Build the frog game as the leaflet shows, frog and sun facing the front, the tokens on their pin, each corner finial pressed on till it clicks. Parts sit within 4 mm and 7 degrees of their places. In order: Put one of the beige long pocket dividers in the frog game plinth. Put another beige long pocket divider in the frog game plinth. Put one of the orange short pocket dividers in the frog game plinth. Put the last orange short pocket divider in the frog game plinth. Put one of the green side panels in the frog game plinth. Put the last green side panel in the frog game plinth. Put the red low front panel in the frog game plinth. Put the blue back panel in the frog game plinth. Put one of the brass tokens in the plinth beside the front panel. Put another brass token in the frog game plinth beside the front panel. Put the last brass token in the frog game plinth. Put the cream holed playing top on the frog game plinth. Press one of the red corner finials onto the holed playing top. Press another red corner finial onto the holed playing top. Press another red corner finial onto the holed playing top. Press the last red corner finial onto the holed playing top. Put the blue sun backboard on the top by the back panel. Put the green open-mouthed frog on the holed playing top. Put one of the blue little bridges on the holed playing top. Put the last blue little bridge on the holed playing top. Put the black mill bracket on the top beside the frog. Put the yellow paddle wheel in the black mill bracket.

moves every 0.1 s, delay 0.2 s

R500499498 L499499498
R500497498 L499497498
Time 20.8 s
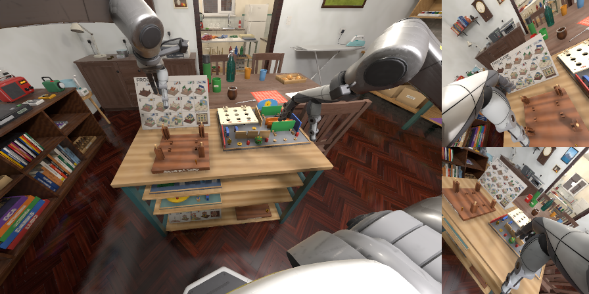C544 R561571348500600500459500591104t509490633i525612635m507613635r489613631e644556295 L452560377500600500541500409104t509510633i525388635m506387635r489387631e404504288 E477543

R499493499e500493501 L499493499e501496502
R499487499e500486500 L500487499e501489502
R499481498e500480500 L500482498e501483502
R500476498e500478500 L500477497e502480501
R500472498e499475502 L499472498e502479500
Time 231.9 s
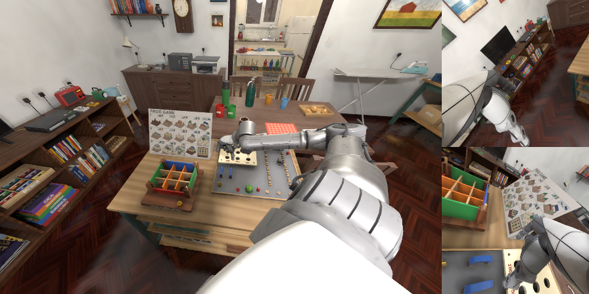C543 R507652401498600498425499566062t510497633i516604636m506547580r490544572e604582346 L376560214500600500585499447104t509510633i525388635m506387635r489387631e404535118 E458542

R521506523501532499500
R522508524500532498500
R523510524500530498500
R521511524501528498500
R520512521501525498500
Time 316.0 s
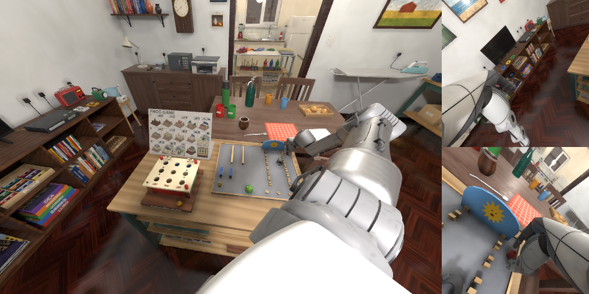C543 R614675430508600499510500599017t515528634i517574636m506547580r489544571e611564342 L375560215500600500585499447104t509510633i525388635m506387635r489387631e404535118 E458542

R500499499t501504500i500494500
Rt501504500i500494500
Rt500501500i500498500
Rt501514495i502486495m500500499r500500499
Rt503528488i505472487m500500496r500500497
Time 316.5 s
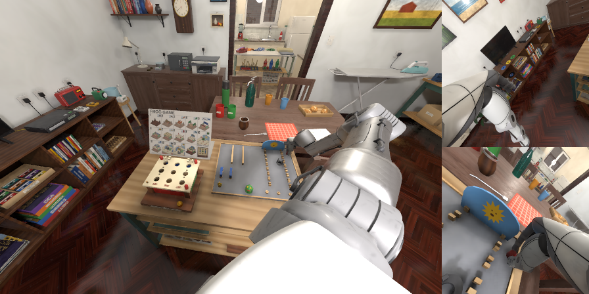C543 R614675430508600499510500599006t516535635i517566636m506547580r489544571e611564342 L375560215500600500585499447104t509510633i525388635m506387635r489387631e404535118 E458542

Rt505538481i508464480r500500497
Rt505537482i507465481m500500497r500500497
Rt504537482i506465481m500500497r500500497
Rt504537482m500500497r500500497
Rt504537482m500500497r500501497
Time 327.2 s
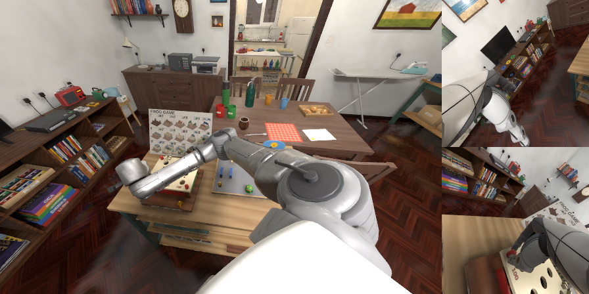C543 R412651355506599510447494584002t516537634i518564635m507547571r489537570e507595358 L376560215500600500585500447104t509510633i525388635m506387635r489387631e404535119 E458542

hold
hold
R502506501
R502501500r500499502e499497501
R502498500
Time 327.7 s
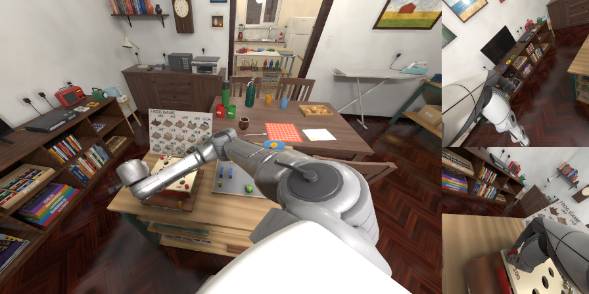C543 R413652355506599510447494584002t516538634i517564635m507547571r489537570e508596358 L376560215501600500585499447104t509510633i525388635m506387635r489387631e404535119 E458542

R502496500
R502494500
R501494500
R501494500
hold
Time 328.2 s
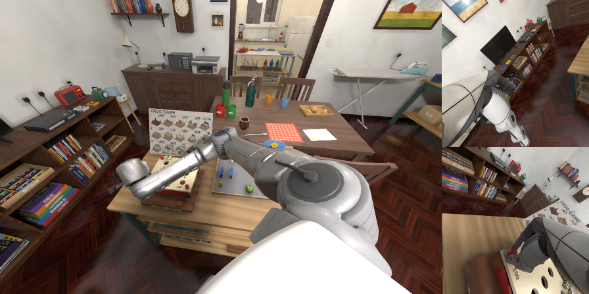C543 R414652354506599510447495585002t516537634i518564635m507547571r489536572e509595358 L376560214501600500585499447104t509510633i525388635m506387635r489387631e405535118 E458542

hold
hold
Rt506528488i505473487
Rt502510497i501490497
Rt500499500i501500500
Ri501501500
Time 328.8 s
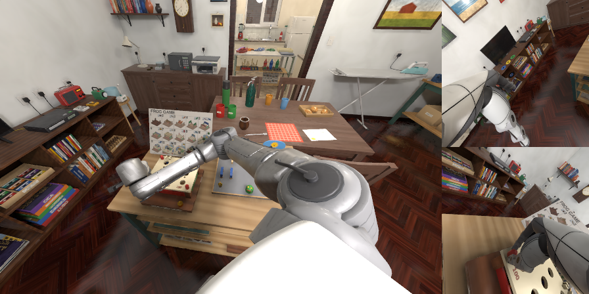C543 R413651354506599510447495584002t516537634i517564635m507547571r489536572e508595358 L376560214501600500585499447104t509510633i525388635m506387635r489387631e405535118 E458542

hold
Rt500500499i500500499
R502500500t500498499i500502499
Rt499493500i499506500m500500502r500502500
Ri498508500m500498504r500504500
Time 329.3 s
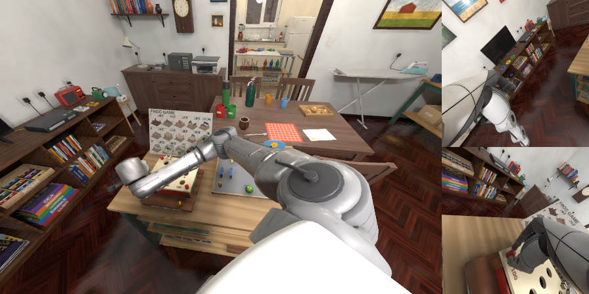C543 R413650354506599510447495584006t516535634i518567635m507547571r489536572e508594358 L376560214501600500585499447104t509510633i525388635m506387635r489387631e405535118 E458542

Ri498504501m500498504r500505500
Rt500499500i499500500m500499504r500504500
Rr500503499
Rm500500502r500502499
Rm500501502
Rr500501500
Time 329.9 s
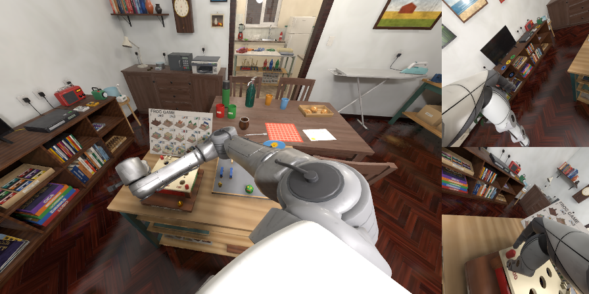C543 R413651354506599510447495584015t515529634i516573635m507545577r489542571e508594358 L376560214501600500585499447104t509510633i525388635m506387635r489387631e405535118 E458542

Rm500501502
R501495500
R501491500m500501502
R501488500
R502486500
R502488500
R501493500
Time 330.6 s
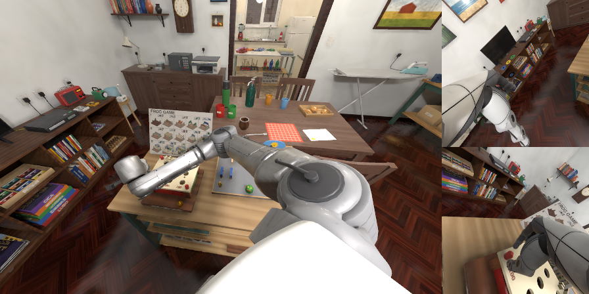C543 R413648354506599510447495584015t515528634i516573635m507547580r489543571e508593359 L376560214501600500585499447104t509510633i525388635m506387635r489387631e405535118 E458542

R501496500
hold
hold
hold
Rt500499501i500502501m500500501
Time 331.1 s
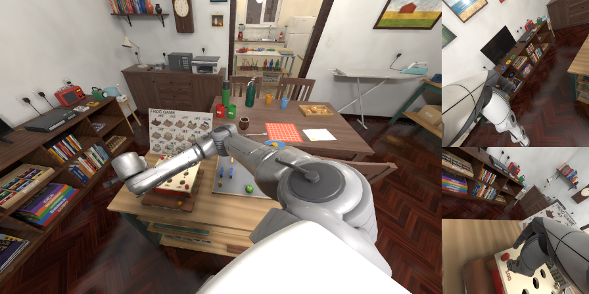C543 R413644354506599510447495584015t515528634i516573635m507547580r489543571e508592359 L376560214501600500585499447104t509510633i525388635m506387635r489387631e405535118 E458542

Rt498491502i500512502m499501510
Rt496478502i504525502m498515537
Rt495470500i508532499m497546550
Rt496471497i506523498m499560540
Ri506514497m502547517
Rm503525502
Ri502503499
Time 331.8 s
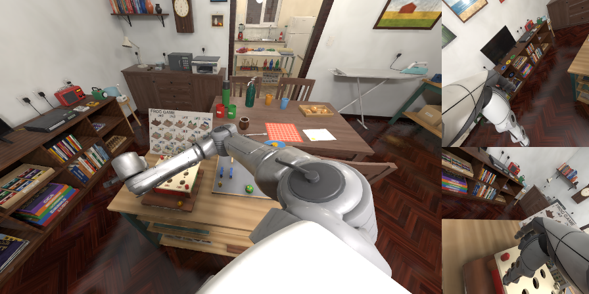C543 R413644354506599510447495584083t510498635i523607636m504588633r489543571e508592359 L376560214501600500585499447104t509510633i525388635m506387635r489387631e405535118 E458542

hold
R505496502t501506501i500494501m500495500
R511490505t501509501i500490501m500491500
R522486509500501500500t502511500i500488500m500489500e518491510
R534486514499503500500t502511500i500490500m500489500e529490513
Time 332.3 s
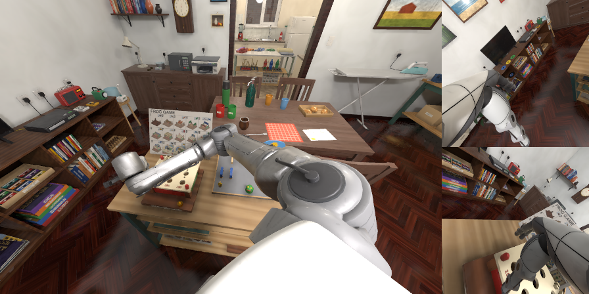C543 R414644355506599510447495584104t509491633i526611635m507611635r489543571e509591360 L376560214501600500585499447104t509510633i525388635m506387635r489387631e405535118 E458542

R544489520499504500500t502510500i500490500m500489500e540491514
R552491524499504500500t502510500i500490500m500489500e548491513
R555493525499505500500t502510500i500489500m500490500e553490511
R555495525499505500500t502511500i500490500m500490500e553488508
R555495525499505500500t502511500i500489500m500489500e555486505
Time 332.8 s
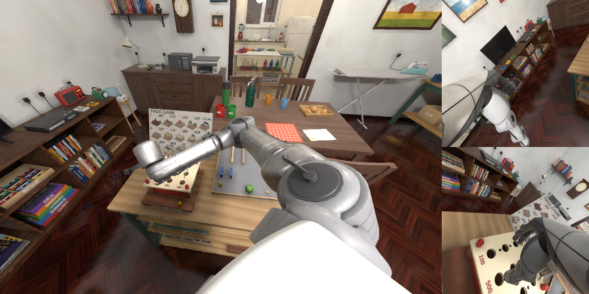C543 R432637364506599509451495587068t512509634i526592636m507593635r489543571e527587367 L376560214501600500585499447104t509510633i525388635m506387635r489387631e405535118 E458542

R555496525499506500500t501509500i500489500m500489500e554486501
R555497525499507500500t501509500i500489500m500489500e553484498
R556499525499507500500t501509500i500494500m500489500e552481495
R556499526499506501500t501508500i500494500m500495500e550478492
R555499525499506501500t500502500m500496500
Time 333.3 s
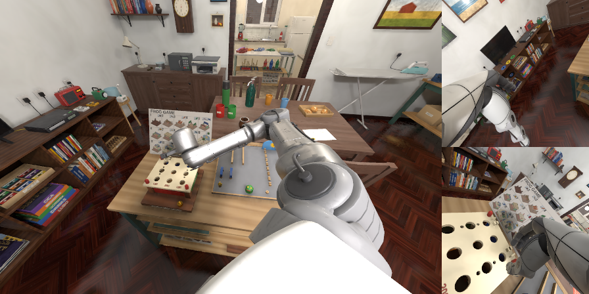C543 R462635378505600507461496592035t514524634i526575636m507576635r489543571e557579369 L376560214501600500585499447104t509510633i525388635m506387635r489387631e405535118 E458542

R555500525499507500500t500503500
R555500525499507500500i500498499m500497499
R555500525499507501500t501510497i499494498m500495498r500500498
R555501525500507501500t500501500i500501500m500501500r501500500e534469483
R555501525500507501500i500502501m500502501r500500501
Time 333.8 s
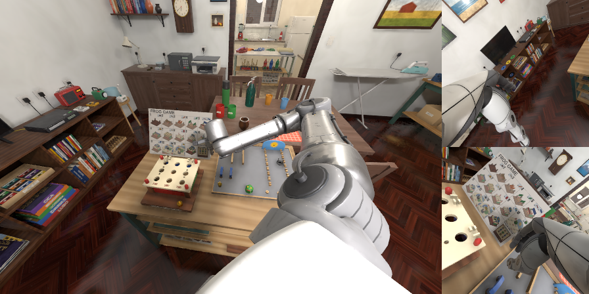C543 R491635392505600504472497596021t515532634i526568635m507568635r489543571e584566362 L376559214501600500585499447104t509510633i525388635m506387635r489387631e404535118 E458542

R554501525500507501500r500500501
R555502524499507501500
R555502525499507501500
R554503525500507501500
R554504525500507501500
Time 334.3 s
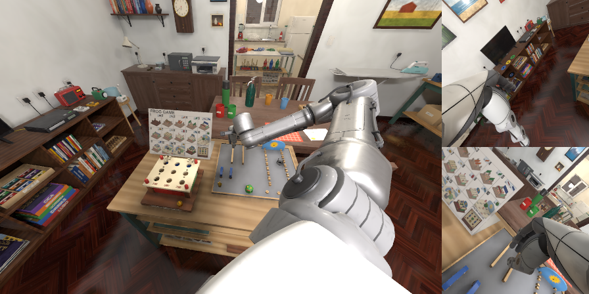C543 R521636406503600502485498599020t516533634i525569636m507568635r489543571e600550353 L376559214501600500585499447104t509510633i525388635m506387635r489387631e404535118 E458542

R555504524500506501500
R555504524500506501500
R554505524500506501500
R554507524500506500500
R554509524500506500500
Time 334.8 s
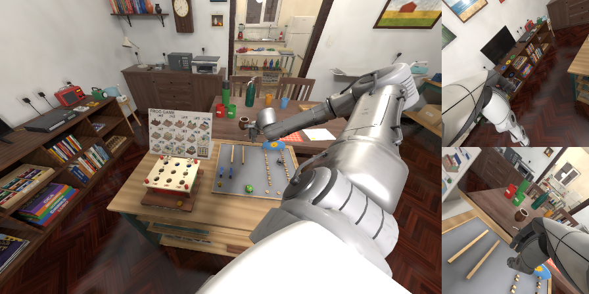C543 R550639421501600501497500600020t516533634i525569636m507568635r489543571e606540346 L376559215500600500585499447104t509510633i525388635m506387635r489387631e404535118 E458542

R553510523501505501500
R549511522501505501500
R544512519500504500500
R536513516501503500500
R526514512501502500500
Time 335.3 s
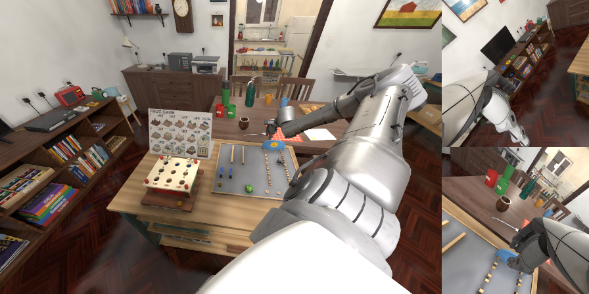C543 R578645434500600500507500600020t516533634i525569636m507568635r489543571e607541345 L376559215500600500585499447104t509510633i525388635m506387635r489387631e404535118 E458542

R518513507
R509511503
R503507501e497507504
R500503499
hold
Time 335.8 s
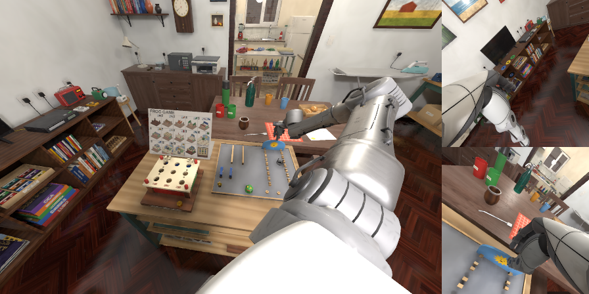C543 R591651441499600500510501599020t516533634i525569636m507568635r489543571e607549346 L375559215500600500585499447104t509510633i525388635m506387635r489387631e404535118 E458542

hold
hold
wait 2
R499498499
hold
hold
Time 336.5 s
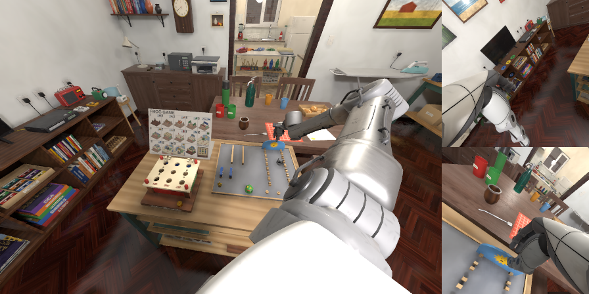C543 R591653441499600500510500599020t516533634i525569636m507568635r489543571e606549347 L376560215500600500585499447104t509510633i525388635m506387635r489387631e404535118 E458542

hold
R500503498500501499500
R499508499
R499511499
R500511499
R501510499
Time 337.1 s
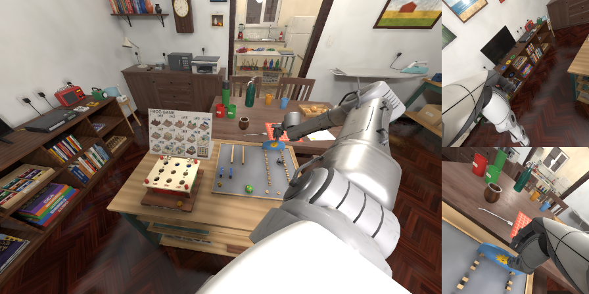C543 R591656441500600500511500599020t516533634i525569636m507568635r489543571e606551347 L376560215500600500585499447104t509510633i525388635m506387635r489387631e404535118 E458542

R500508499
R499506498
R500503499
hold
hold
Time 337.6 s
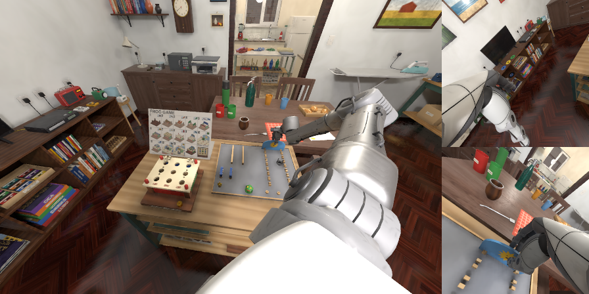C543 R591661441500600500511500599020t516533634i525569636m507568635r489543571e606556348 L376560214500600500585499447104t509510633i525388635m506387635r489387631e404535118 E458542

R500499498
hold
Rt500501500i500498500m500498500
Rt501504500i500494500m500495500
Rm500495500
Rt501504500i500494500m500495500
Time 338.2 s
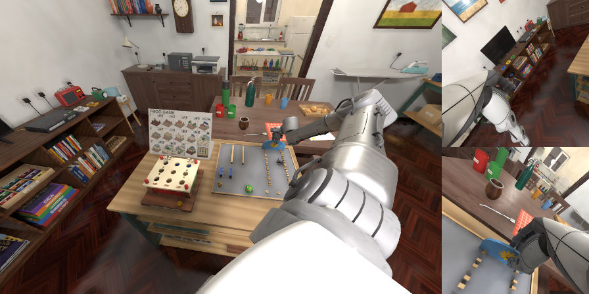C543 R591661441500600500511500599019t516533634i525568636m507568635r489543571e606556348 L376560215500600500585499447104t509510633i525388635m506387635r489387631e404535118 E458542

Rt501503501i500494500m500495500
Rt500503501i500494500m500495500
Rt501504500i500494499m500495500
Rt501504500i500498500m500495500
Rt501507498i499497499m500498499
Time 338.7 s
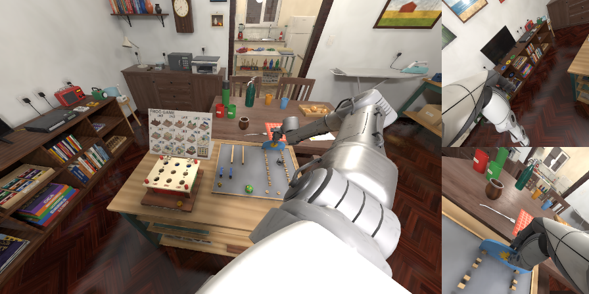C543 R591661441500600500511500599005t516538635i526559636m507560636r489543571e606556348 L376560215500600500585499447104t509510633i525388635m506387635r489387631e404535118 E458542

Rt501513495i498494497m499497497r500500497
R500499499t502517494i498492497m499495496
Rt501515495i498492497r500500497
Rt501515495i498491497m500493497r500500497
Rt501514495r500500497
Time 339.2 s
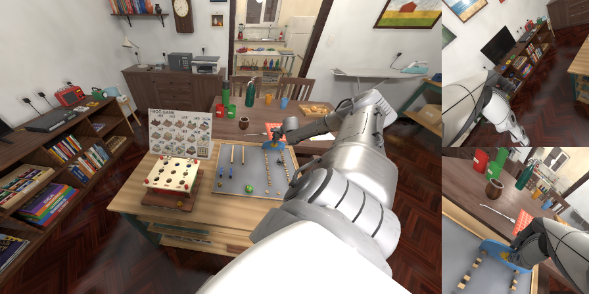C543 R591661441500600500511500599002t517540634i526558636m506558635r489543569e606557348 L376560215500600500585499447104t509510633i525388635m506387635r489387631e404535118 E458542

Rt501514495r500500497
Rr499498500
Rt503515495i498493497
Rm499494497
Rr500499501
hold
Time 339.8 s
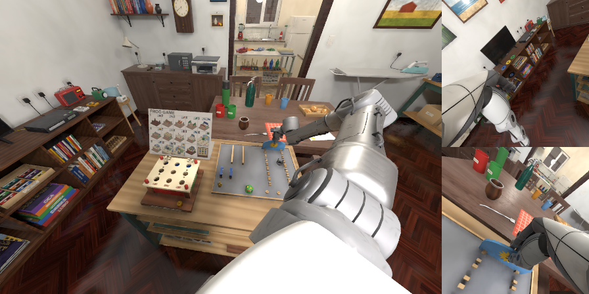C543 R591661441500600500511500599001t517540634i525558636m507558635r488542566e606557348 L376560215500600500585499447104t509510633i525388635m506387635r489387631e404535118 E458542

Rr501499501
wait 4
R500495499
R500491499
R500485498
R500482498
R500484498
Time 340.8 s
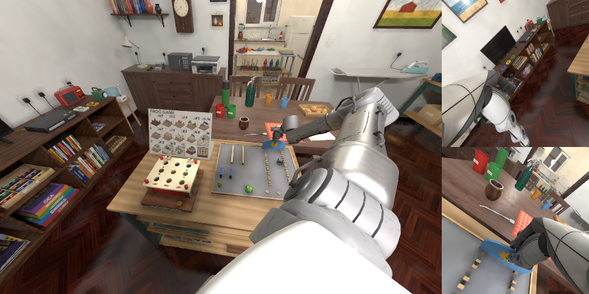C543 R591659441500600500511500599001t517540634i525558636m507558635r489540567e606555348 L376560214500600500585499447104t509510633i525388635m506387635r489387631e404535118 E458542

R500489499
hold
hold
hold
R497489498
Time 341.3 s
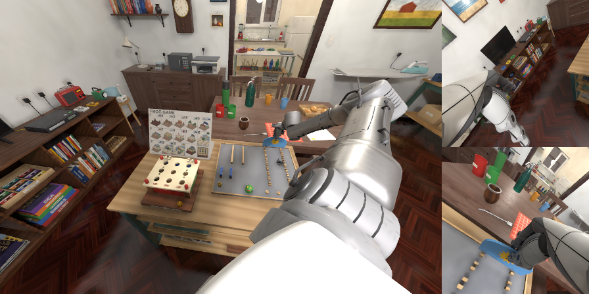C543 R591654441500600500511500599001t517540634i525558636m507558635r489540567e606550347 L376560215500600500585499447104t509510633i525388635m506387635r489387631e404535118 E458542

R492479496
R481472493499500500500
R469470490497500501500
R458472488496500501500
R450475486496500500500
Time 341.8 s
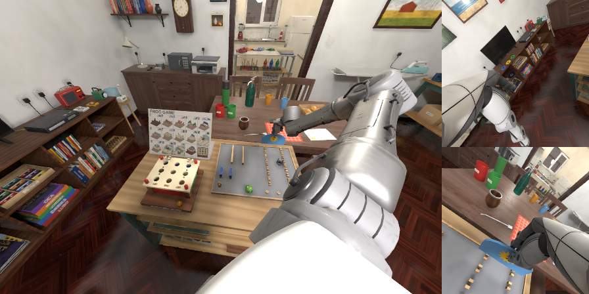C543 R587647440500600500511500599001t517540634i525558636m507558635r489540567e606544346 L375560214500600500585499447104t509510633i525388635m506387635r489387631e404535118 E458542

R446479485495500500500
R445482485494500501500
R444485484494500501500
R444487484494500501500
R443488484494500501500e484512516
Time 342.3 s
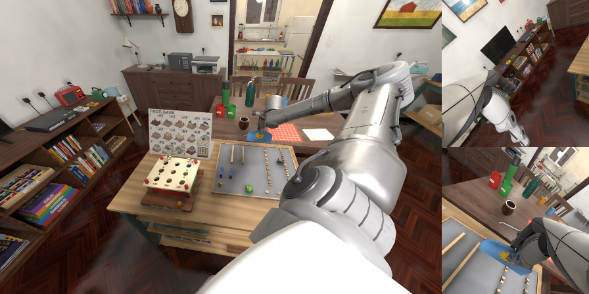C543 R558634432499600491512509599001t517540634i525558636m507558635r489540567e604539347 L376560215500600500585499447104t509510633i525388635m506387635r489387631e404535118 E458542

R443489484494500501500e482513517
R443490485494500501500e478516519
R443492485494500501500e473518521
R443493484494500501500
R443493484494500501500
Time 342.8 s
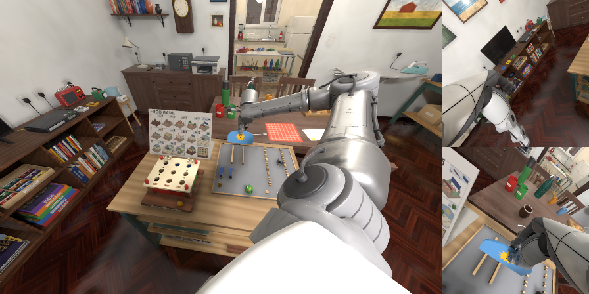C543 R527629423497598480512520597001t517540634i525558636m507558635r489540567e596546355 L376560214500600500585499447104t509510633i525388635m506387635r489387631e404535118 E458542

R443494485494500501500
R444496485494500501500
R444497485494500501500
R444497484495501501500
R444498484495500501500e453513514
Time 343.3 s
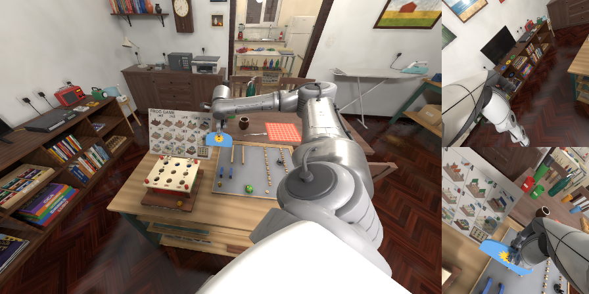C543 R496626414496595469512531594001t517540634i525558636m507558635r489540567e578555365 L376560214500600500585499447104t509510633i525388635m506387635r489387631e404535118 E458542

R445500484495500501500e451510512
R449501486496500501500
R453502487497500501500
R458503488498500501500
R464505489498500500500
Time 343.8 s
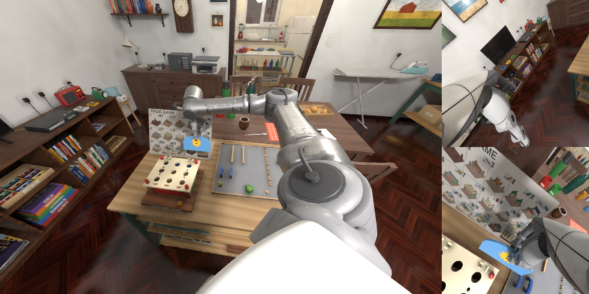C543 R469626406495592461512539591001t517540634i525558636m507558635r489540567e554563372 L376560214500600500585499447104t509510633i525388635m506387635r489387631e405535118 E458542

R470505491498500501500
R475506493
R481508494
R487508496500501500500
R493507497
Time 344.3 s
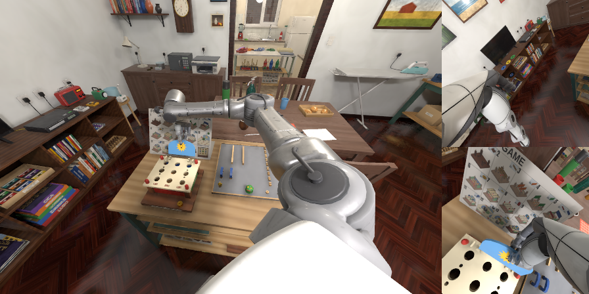C543 R448630400494590457512543590001t517540634i525558636m507558635r489540567e536568372 L376560214500600500585499447104t509510633i525388635m506387635r489387631e405535118 E458542

R498506498
R501504499
hold
hold
hold
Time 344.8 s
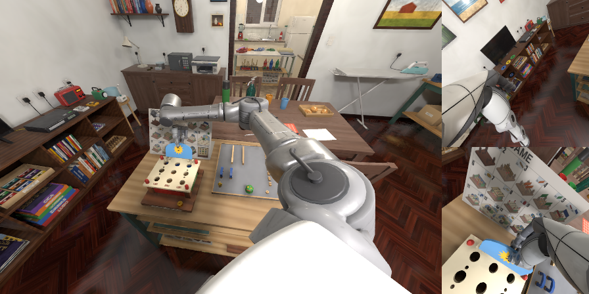C543 R445633399494590457513543589001t517540634i525558636m507558635r489540567e532570371 L376560214500600500585499447104t509510633i525388635m506387635r489387631e405535118 E458542

hold
hold
R502499500
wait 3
R501501500
R502503500500499501500
R502504500
hold
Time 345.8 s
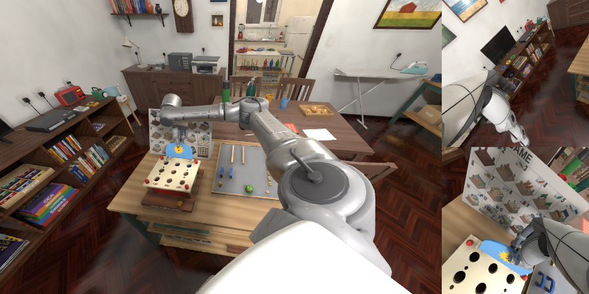C543 R445633399494590457513543589001t517540634i525558636m507558635r489540567e532571371 L376560214500600500585499447104t509510633i525388635m506387635r489387631e405535118 E458542

hold
hold
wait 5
R501501501
R500502501
R499502502
